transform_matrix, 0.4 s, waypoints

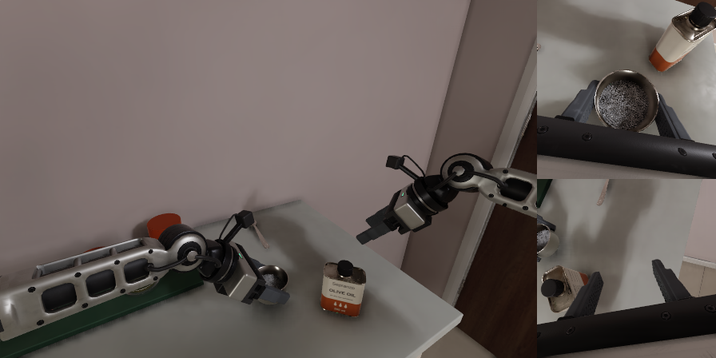R 509 -363 117, 49 42 -77, 64 -77 0, 68. L 488 -136 45, 13 -73 -67, -98 -19 3, 71. Base. Camera 129 -26 426, 89 -26 -38, -28 -96 0
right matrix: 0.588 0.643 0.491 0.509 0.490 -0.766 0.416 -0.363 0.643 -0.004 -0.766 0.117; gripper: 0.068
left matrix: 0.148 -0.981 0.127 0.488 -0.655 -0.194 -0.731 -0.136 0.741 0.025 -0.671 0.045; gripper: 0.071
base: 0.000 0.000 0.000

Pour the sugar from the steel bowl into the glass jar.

left matrix: 0.545 -0.758 0.359 0.515 -0.455 -0.627 -0.633 -0.086 0.704 0.182 -0.687 0.070; gripper: 0.061
